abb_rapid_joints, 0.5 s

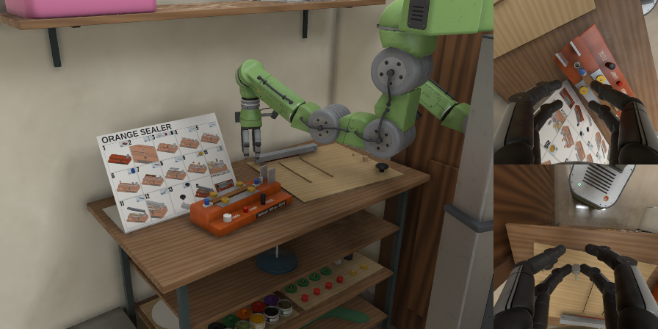R joints -25 -26 87 56 107 163 17, 425 -35 162, 0 0 -100, -42 91 0, 28, tips 18 -22 147, 18 22 147, -18 13 148, -18 -13 148. L joints 32 4 72 39 115 154 71, 486 451 176, 0 0 -100, -98 20 0, 42, tips 18 29 147, 18 -29 146, -18 -29 147, -18 29 147. Torso joints 717. Base. Camera -869 863 716, 89 -26 -38, -29 -96 -1
T_ROB_R: MoveAbsJ [-25.3,-25.9,87.4,56.4,106.8,162.7,17.0], vmax, fine, tool0;
T_ROB_R: g_MoveTo 28.0;
T_ROB_R: Set_thumb [18.4,-21.9,146.5];
T_ROB_R: Set_index [18.4,22.2,146.6];
T_ROB_R: Set_middle [-18.4,13.0,148.3];
T_ROB_R: Set_ring [-18.4,-12.9,148.2];
T_ROB_L: MoveAbsJ [32.1,4.5,71.9,38.8,114.8,154.2,71.3], vmax, fine, tool0;
T_ROB_L: g_MoveTo 41.9;
T_ROB_L: Set_thumb [18.3,29.2,146.7];
T_ROB_L: Set_index [18.4,-28.7,146.3];
T_ROB_L: Set_middle [-18.4,-28.8,146.6];
T_ROB_L: Set_ring [-18.4,28.8,146.7];
Set_torso [717.1];
Set_base [0.0,0.0,0.0];

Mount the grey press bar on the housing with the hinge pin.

T_ROB_R: MoveAbsJ [-25.2,-25.8,87.4,56.2,106.8,162.7,16.9], vmax, fine, tool0;
T_ROB_R: Set_index [18.4,22.2,146.5];
T_ROB_R: Set_middle [-18.4,-5.1,140.9];
T_ROB_R: Set_ring [-18.4,5.0,140.5];
T_ROB_L: MoveAbsJ [32.0,4.7,71.7,38.8,114.8,154.1,71.4], vmax, fine, tool0;
T_ROB_L: g_MoveTo 41.7;
T_ROB_L: Set_thumb [18.3,28.7,146.7];
T_ROB_L: Set_index [18.4,-28.3,146.2];
T_ROB_L: Set_middle [-18.4,-28.3,146.5];
T_ROB_L: Set_ring [-18.4,28.3,146.6];
Set_base [12.6,6.5,-7.9];
